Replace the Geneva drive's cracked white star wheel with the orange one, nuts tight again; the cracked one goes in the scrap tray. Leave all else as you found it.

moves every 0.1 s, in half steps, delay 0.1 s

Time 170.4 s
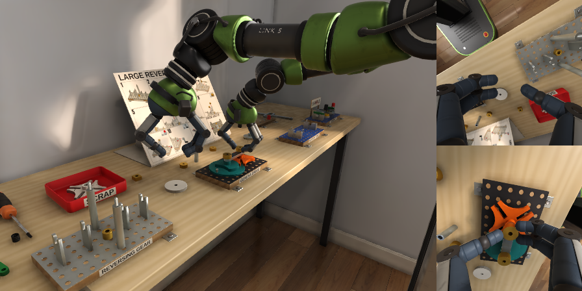C520 R517578454500600500592500460017t500482628i512517630m488517630e613492437 L478555386501600500405501469034t500526629i512475631m488476630e561490338

R502500499500578500500
R502500499500606500500m500496498
R502500499501630502500t500506497i500495498m500495498
R503500501501646502500
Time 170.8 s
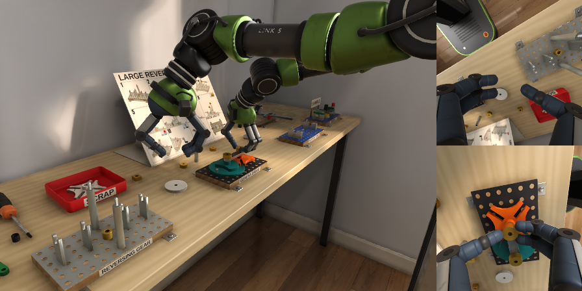C520 R517578454500600499559499419017t500482628i512517630m488516630e608492437 L478555386501600500405501469034t500526629i512475631m488476630e561490338

R502500499501656502500
R502500499502658499500
R503498498502660499500
R503498498501660497500
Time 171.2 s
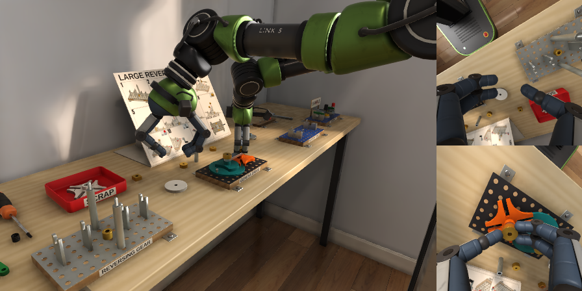C520 R517578454499600499475499403017t500482628i512516630m488516630e593490437 L478555386501600500405501469034t500526629i512475631m488476630e561490338

R503498498501658497500
R503498498499658498500
R503498498499658498500
R503498498499658498500
